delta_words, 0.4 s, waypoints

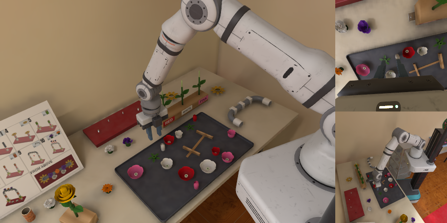R -95 735 754, 0 100 0, 83 0 55, 30. Base. Camera 1553, -4 63 77, 100 6 0

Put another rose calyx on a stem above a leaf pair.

R left 7 down 54 near 39 cw 2 B500500500
